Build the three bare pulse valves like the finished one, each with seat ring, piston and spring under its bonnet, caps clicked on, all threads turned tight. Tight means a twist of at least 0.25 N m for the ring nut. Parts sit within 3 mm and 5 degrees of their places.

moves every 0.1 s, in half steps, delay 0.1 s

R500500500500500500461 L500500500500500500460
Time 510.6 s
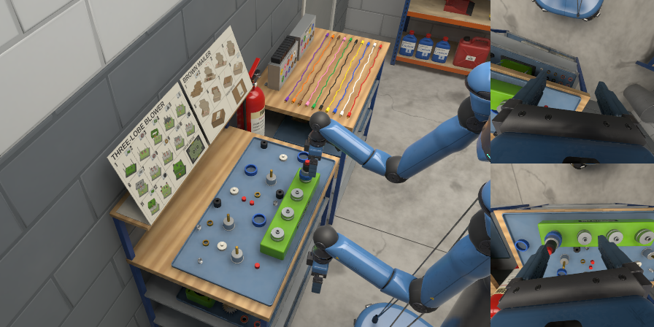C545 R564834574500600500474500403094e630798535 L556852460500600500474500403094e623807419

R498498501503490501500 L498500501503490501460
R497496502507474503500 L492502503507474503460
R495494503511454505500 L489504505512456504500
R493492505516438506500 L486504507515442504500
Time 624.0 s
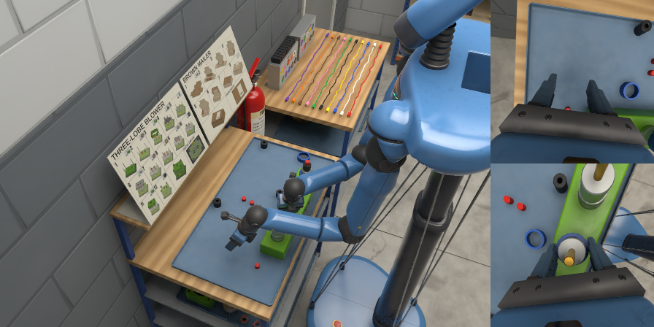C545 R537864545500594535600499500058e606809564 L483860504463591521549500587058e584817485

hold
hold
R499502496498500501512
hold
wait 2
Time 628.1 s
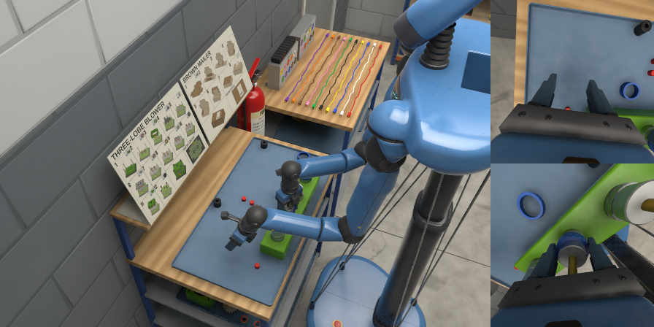C545 R537866544500600500596500527057e612813572 L483860504463591521549500587058e584817485

R499500496500614500500
R499500496500614500500
R499500496498614501500
R498500497498614501500
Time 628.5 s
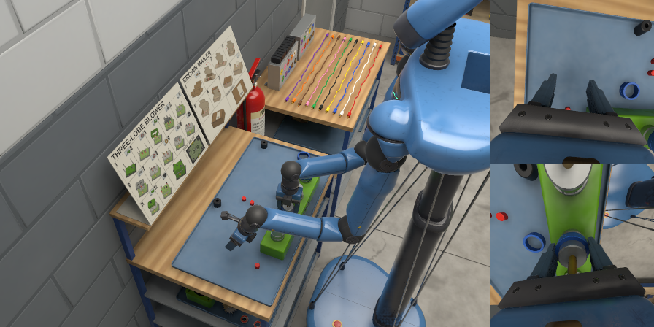C545 R538866544500600500582500443057e612813572 L483860504463591521549500587058e584817485

R498500497498612501500
R498500497498612501500
R496500498498614501500
R496500498500614500500
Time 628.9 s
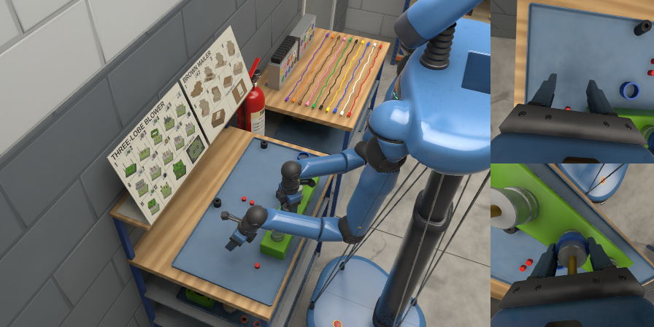C545 R538866544501600500521500402057e612813572 L483860504463591521549500587058e584817485

R496500498501614502500
R496500498501614502500
R496500498501614502500
R497500499501614502500
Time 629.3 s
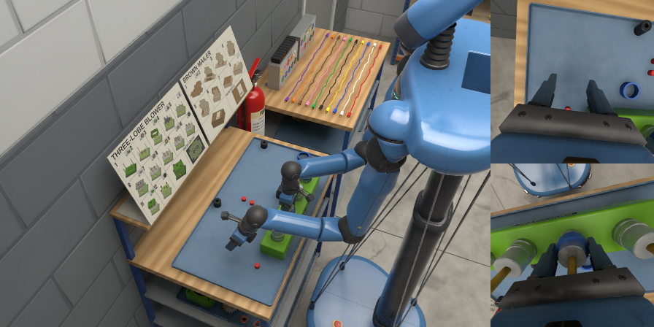C545 R538866543501600500439500421057e612813572 L483860504463591521549500587058e584817485

R497500499501614502500
R497500499500614500500
R498500501500614500500
R498500501500612500500
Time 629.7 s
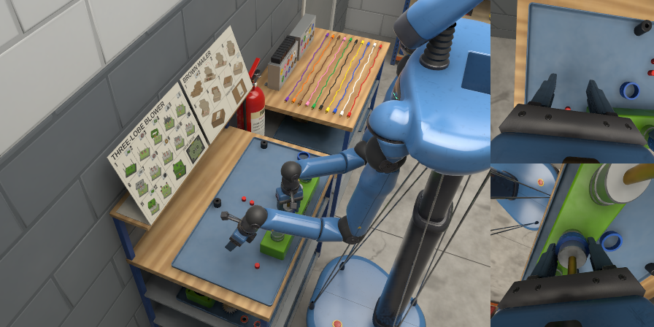C545 R537866543500600500400500496057e612813572 L483860504463591521549500587058e584817485

R498500501500612500500
R498500501500610500500
R500500500500592500500
R500500500500572500500
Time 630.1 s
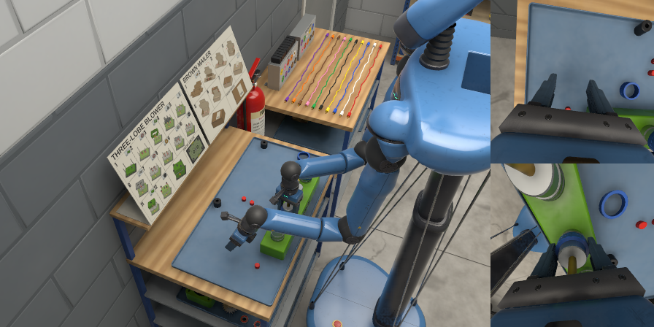C545 R537866543500600500430500571057e611813572 L483860504463591521549500587058e584817485

R500500500500540500500
hold
R500500500500502500500
hold
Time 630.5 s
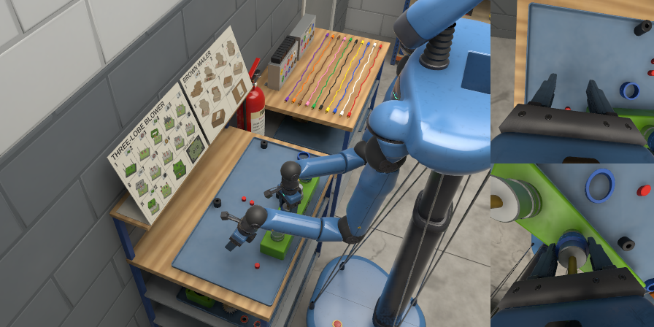C545 R537866543500600500450500587057e611813572 L483861504463591521549500587058e584817485

hold
R500500500500500500512
hold
hold
hold
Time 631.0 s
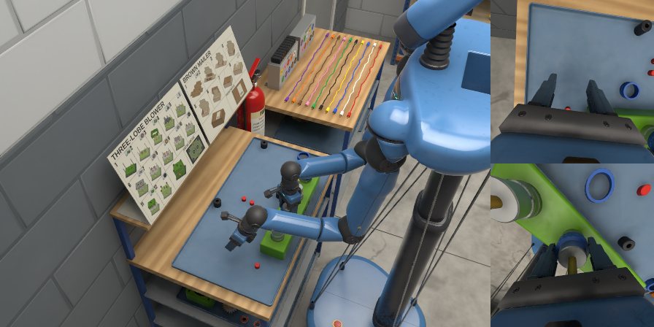C545 R537866543500600500450500587069e611813572 L483861504463591521549500587058e584817485

R502500499500492500500
R502498499500458500500
R500498500500422500500
R500500500500402500500
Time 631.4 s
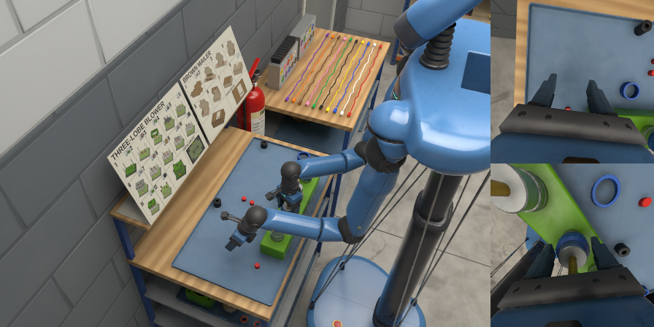C545 R537866543500600500426500567069e611813572 L483861504463591521549500587058e584817485

R501500502500392500500
R501500502500388500500
R500500500500388500500
R500500500500388500500
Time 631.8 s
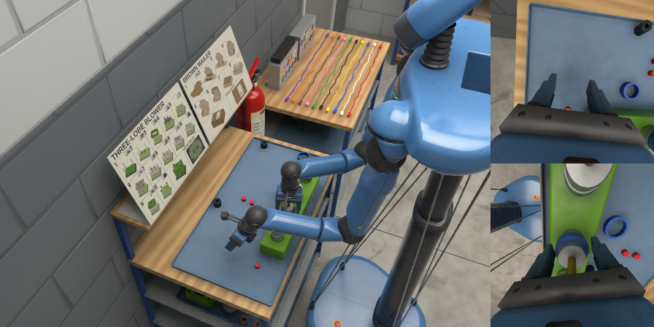C545 R537866543500600500401500489069e612813572 L483861504463591521549500587058e584817485

R500498500500388500500
R500498500500386500500
R500500500500386500500
R500500500500388500500
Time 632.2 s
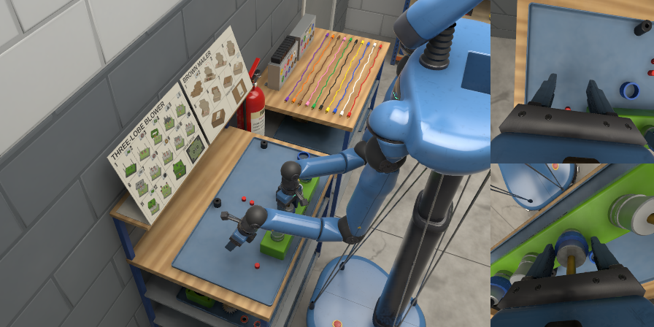C545 R537866543500600500445500417069e612813572 L483861504463591521549500587058e584817485

R500500500500388500500
R500500500500388500500
R500500500500388500500
R502500499500388500500
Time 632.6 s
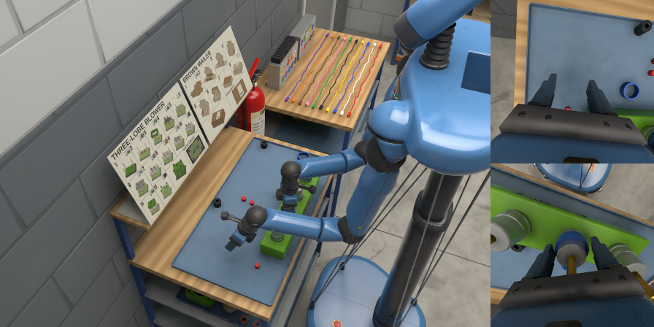C545 R537866543500600500528500404069e612813572 L483861504463591521549500587058e584817485

R502500499500388500500
R500498500500388500500
R500498500501388502500
R500500500501388502500
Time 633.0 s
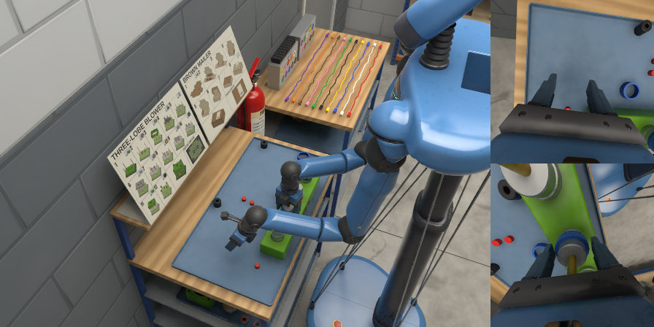C545 R537866543500600500591500459069e612813572 L483861504463591521549500587058e584817485

R501500502502388499500
R501500502502388499500
R500500500500388500500
R500500500500388500500
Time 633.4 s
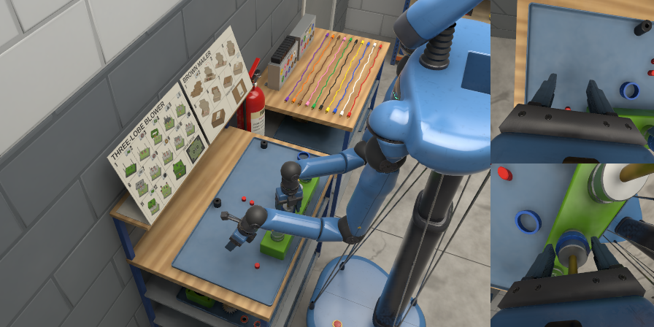C545 R537866543500600500585500553069e612813572 L483861504463591521549500587058e584817485

R500498500500388500500
R500498500500388500500
R500500500500392500500
R500500500500408500500
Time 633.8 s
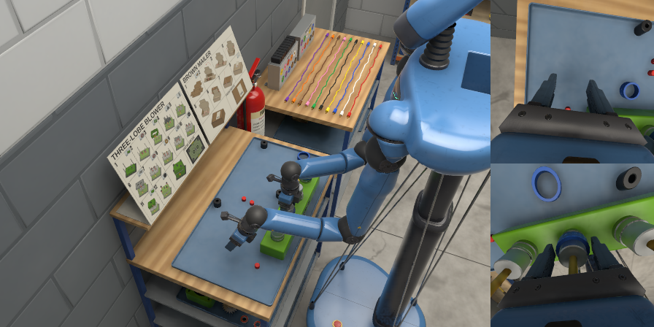C545 R537866543500600500518500598069e612813572 L483861504463591521549500587058e584817485

R500500500500428500500
R500500500500460500500
hold
R502498499500498500500
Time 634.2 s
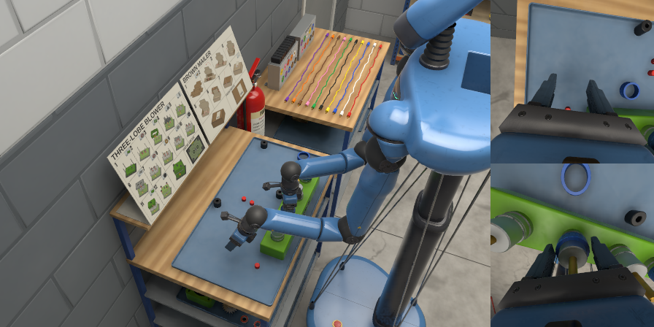C545 R537866543500600500493500600069e611813572 L483861504463591521549500587058e584817485

hold
R500500500
R500500500500500500478
hold
hold
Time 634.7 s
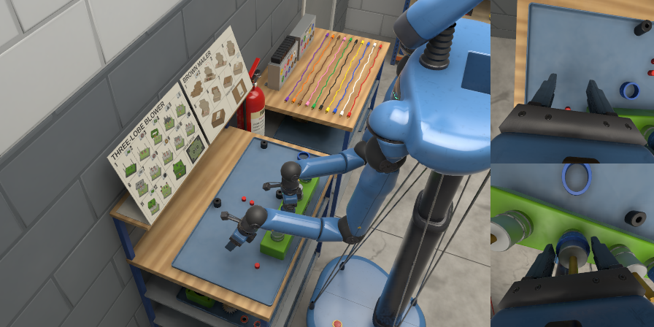C545 R537866543500600500492500600068e612813572 L483861504463591521549500587058e584817485

hold
hold
hold
R502500499498508501500
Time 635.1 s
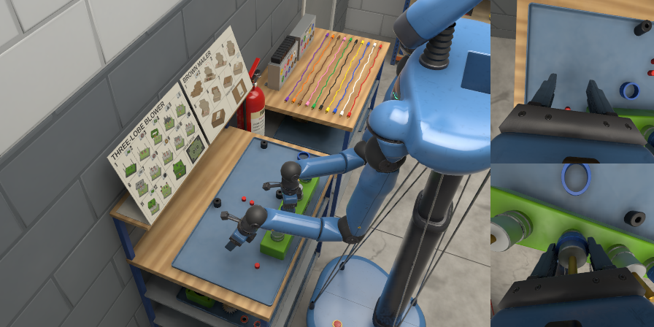C545 R537866544500600501492499600057e612813572 L483861504463591521549500587058e584817485

R500500500498542501500
R500500500499578498500
R500500500497600499500
R501500497498610501500
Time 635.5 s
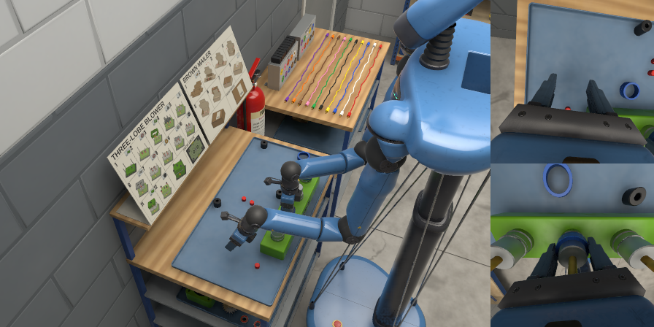C545 R537866544500600501553499585057e611813572 L483861504463591521549500587058e584817485

R501500497498612501500
R501500497498612501500
R501500497498612501500
R499500498498612501500
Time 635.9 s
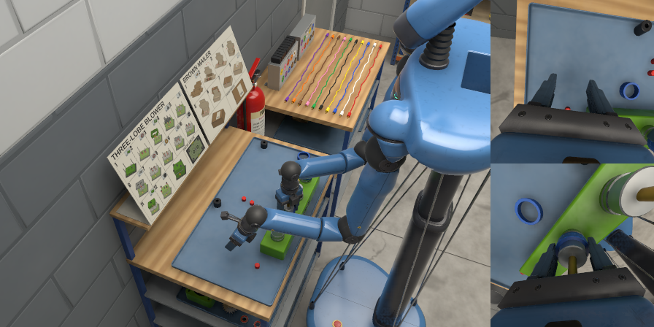C545 R537866544501600500597499526057e611813572 L483861504463591521549500587058e584817485

R499500498498612501500
R498500497498612501500
R498500497499612503500
R498500497499612503500
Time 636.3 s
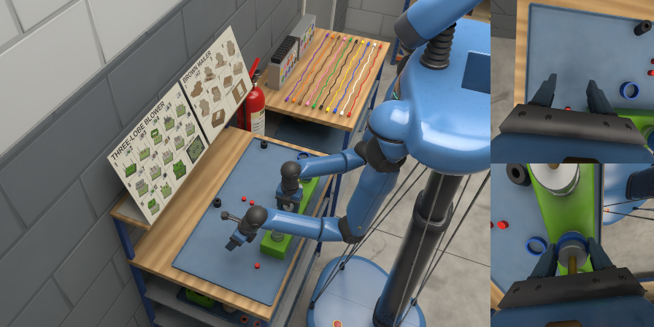C545 R537866544501600500576499435057e611813572 L483860504463591521549500587058e584817485

R498500497501614502500
R496500498501612502500
R496500498501612502500
R497500499501612502500
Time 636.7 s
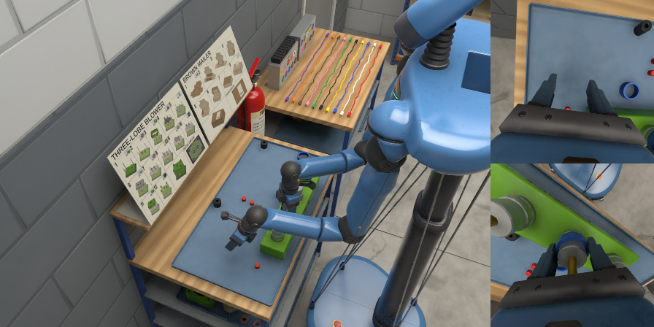C545 R538866544501600500510500400057e611813572 L483860504463591521549500587058e584817485

R497500499501612502500
R497500499501612502500
R497500499501614502500
R497500499501614502500
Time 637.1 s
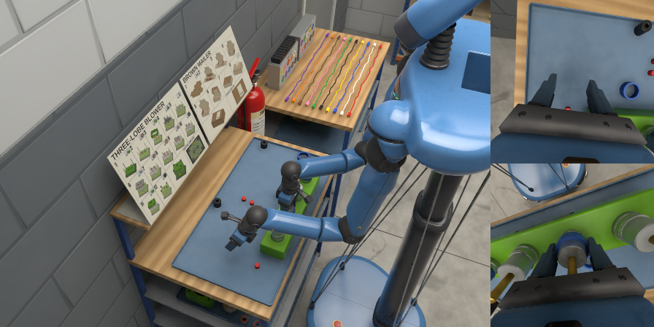C545 R537866543500600499423500437057e612813572 L483860504463591521549500587058e584817485

R497500499503612501500
R497500499502612499500
R498500501500614500500
R498500501500612500500
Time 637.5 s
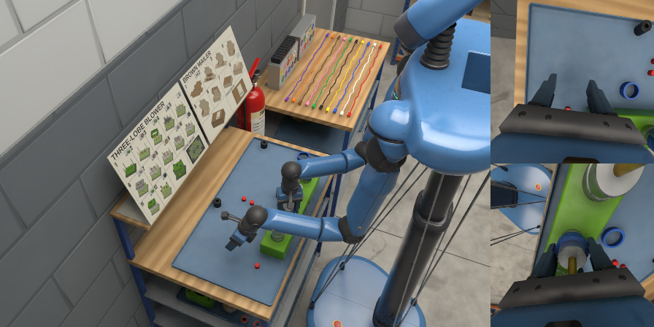C545 R537866543500600500402500518057e612813572 L483860504463591521549500587058e584817485

R498500501500612500500
R498500501500610500500
R500500500500594500500
R500500500500572500500
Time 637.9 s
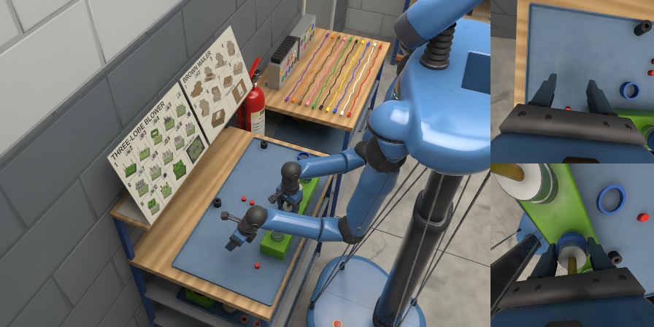C545 R537866543500600500436500577057e612813572 L483860504463591521549500587058e584817485

R500500500500540500500
hold
hold
R500500500500500500513
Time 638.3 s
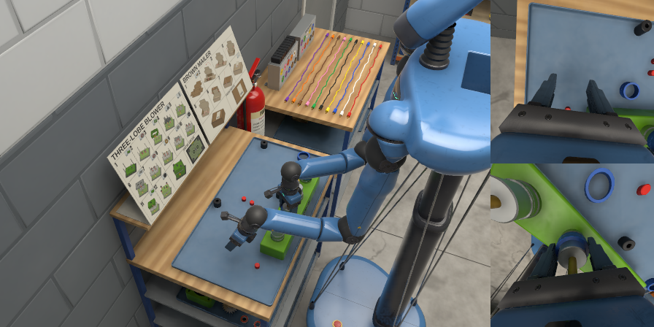C545 R537866543500600500451500587057e612813572 L483860504463591521549500587058e584817485

hold
hold
hold
R500500500500492500500
R500500500500458500500
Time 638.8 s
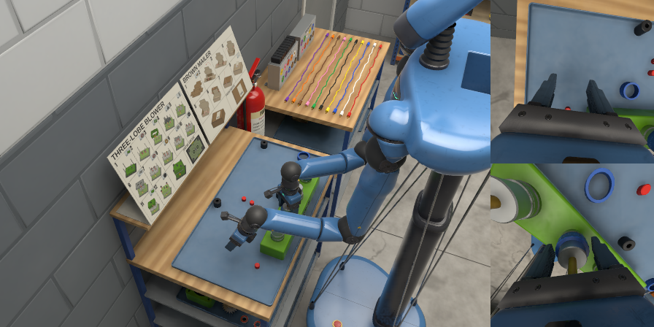C545 R537867543500600500450500586070e612813572 L483861504463591521549500587058e584817485

R500498500500420500500
R500498500500398500500
R500500500500390500500
R500500500500386500500
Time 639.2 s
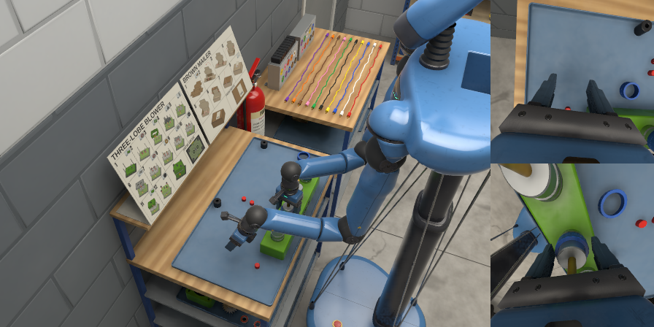C545 R537866543500600500408500540070e612813572 L483861504463591521549500587058e584817485

R503500501500384500500
R503500501500384500500
R500500500500386500500
R500500500500386500500
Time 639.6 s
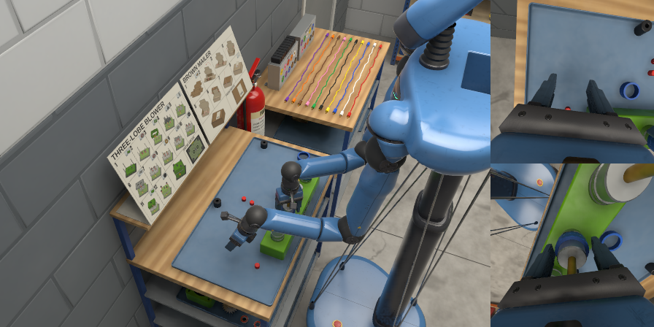C545 R537867544500600500417500445070e612813572 L483861504463591521549500587058e584817485

R500500500502386499500
R500500500502386499500
R500498500500384500500
R500498500500384500500
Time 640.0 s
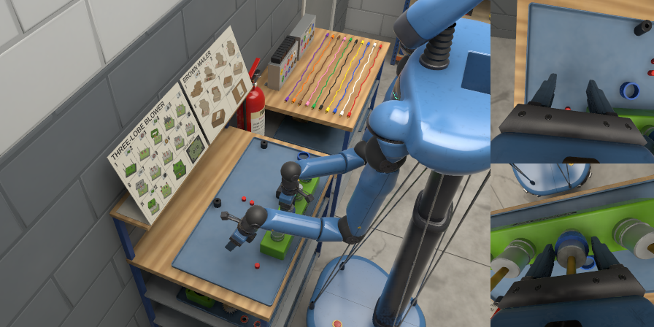C545 R537867543500600500479500402070e612813572 L483861504463591521549500587058e584817485

R500500500500386500500
R500500500500386500500
R500500500500386500500
R500498500500384500500
